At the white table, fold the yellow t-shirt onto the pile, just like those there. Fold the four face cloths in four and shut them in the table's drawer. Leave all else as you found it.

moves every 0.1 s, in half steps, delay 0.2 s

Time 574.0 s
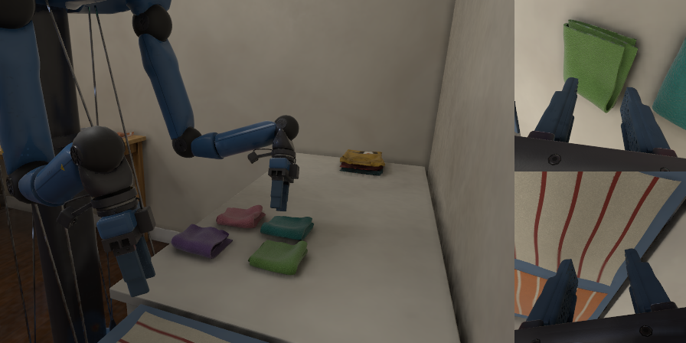C516 R455588382527596489488514598050e382562436 L516592480494589455534544583045e446558531

hold
hold
hold
B499499502
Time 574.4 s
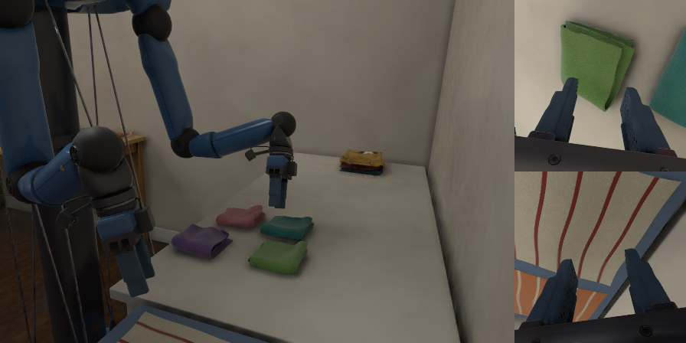C516 R455588382527596489488514598050e382562436 L516591481494590456534543583045e446558531

B498497508
B495495516
B493492524
L498498499 B490488532
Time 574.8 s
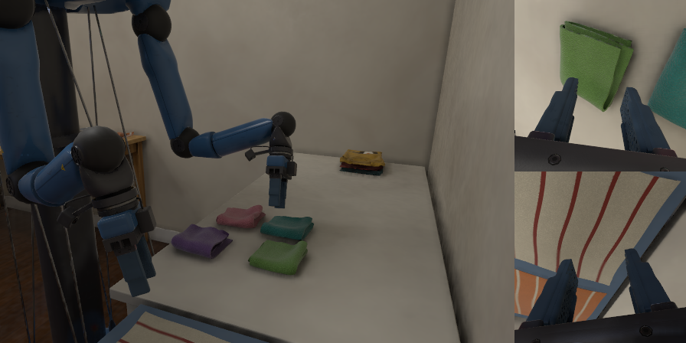C516 R456588383528596490487514598050e382562435 L515592482495589456533543584045e444558532

B488485540
B487483548
B485481554
B483479560
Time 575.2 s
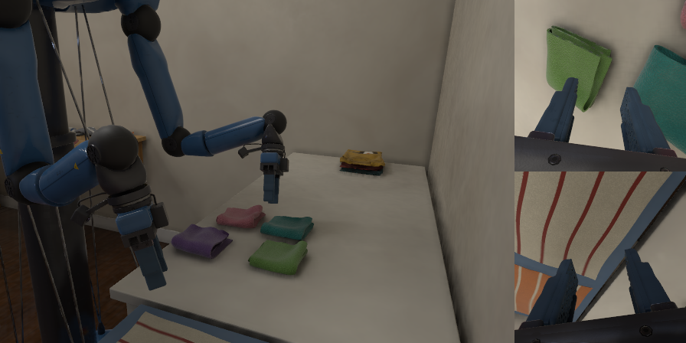C516 R462588389528596493476514596050e383562432 L510591494499589455523544587045e432558536

B482477565
B481475569
B480474574
B479473577
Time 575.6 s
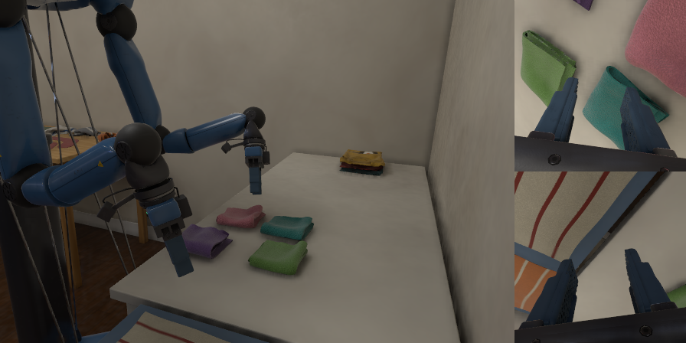C516 R471588401529596498458514590050e384562428 L497591513508589456506544590045e412558539

B479472579
B478471580
B478471580
B478471580
